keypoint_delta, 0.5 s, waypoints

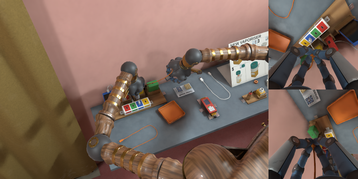R 144 1180 979, -31 89 32, -78 -5 -62, 5, tips 0 -13 177, 13 0 178, 1 12 177, -12 0 178. L -68 1237 913, 5 98 21, -94 12 -32, 3, tips 0 10 178, 16 0 178, 0 -12 178, -13 0 178. Base. Camera 1425, -5 80 60, 100 6 0

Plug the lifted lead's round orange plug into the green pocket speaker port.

R479495497498500497506501502t500518487i469500478m499472480r530500478 L478560501502498503493499501t500481487i469499479m500531478r530499479 B500500500
